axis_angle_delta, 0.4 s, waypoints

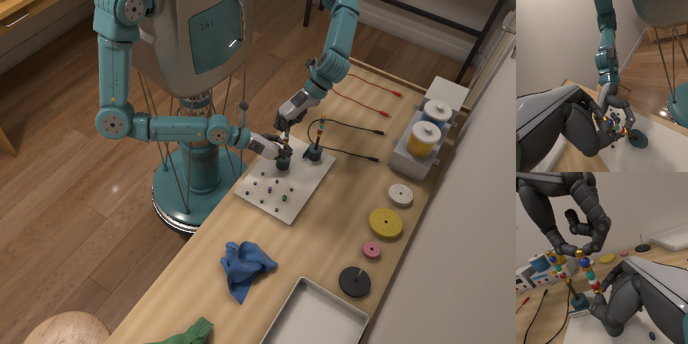R 437 -28 108, 19 84 -50, 98 -22 0, 0, tips 18 34 107, 19 54 108, 7 44 63. L 436 -36 189, 0 0 -100, 26 97 0, 2, tips 20 -34 106, 18 -56 109, 6 -45 62. Base. Camera 891 -759 1133, -36 47 -81, 75 66 5

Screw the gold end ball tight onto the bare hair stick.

right position: 0.1 0.0 0.0; rotation: -0.12 0.90 0.42 0.2; gripper: 0.0; thumb: 0.1 1.4 -0.8; index: 0.3 -1.3 -0.9; middle: 0.0 0.0 0.0
left position: 0.0 0.1 0.4; rotation: -0.01 0.00 1.00 6.8; gripper: 0.8; thumb: 0.1 0.5 0.1; index: 0.0 -0.4 0.0; middle: 0.0 0.0 0.1
base: 0.0 0.0 0.0
